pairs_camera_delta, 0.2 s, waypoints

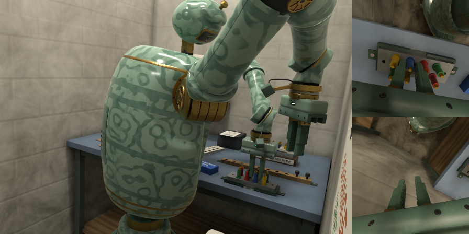R 281 75 656, -8 98 18, -20 -19 96, 19. L 277 198 962, -6 98 19, -85 -15 50, 19. Base. Camera 1203, 7 -98 -18

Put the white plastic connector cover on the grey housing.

R: position x=+0 y=+0 z=+0 | L: position x=+3 y=-20 z=-1 rotation rx=-0.1 ry=+0.7 rz=+0.1 | base forward=+0 left=+0 turn_left=+0.0
